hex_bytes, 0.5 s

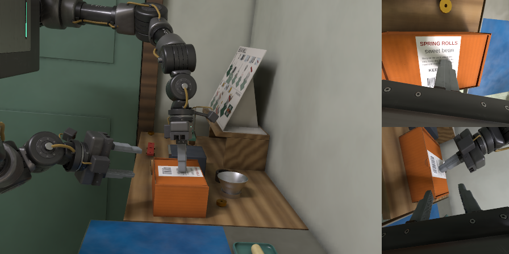R -110 296 846, 81 20 55, 22 -97 3, 50. L 9 333 943, 11 97 -24, -10 -23 -97, 0. Base. Camera 1259, 2 23 97, 100 -9 0

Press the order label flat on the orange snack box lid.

8008008008008008008AA75585C71E819802802FFF800800800
